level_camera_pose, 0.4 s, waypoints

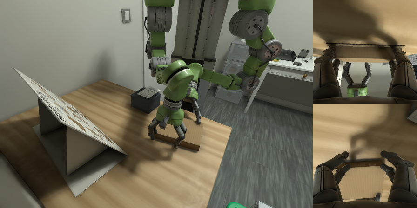R 51 424 388, -7 100 -5, -93 -5 36, 75, tips 18 -46 147, 18 46 147, -18 48 146, -18 -46 146. L 139 436 527, -26 65 -71, 94 1 -34, 126, tips 18 75 147, 18 -76 146, -18 -74 147, -18 74 147. Base. Camera 468, 2 56 83, 100 -3 0
R513606347493600495407495536075t500500500i500500500m500500500r500500500 L535609382474565429594501466126t500500500i500500500m500500500r500500500 B500500500

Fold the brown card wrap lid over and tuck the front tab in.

R513608348494600497406495534075m500506501r500494500 L535610382474565428594500466111t498492502i500515505m500501500
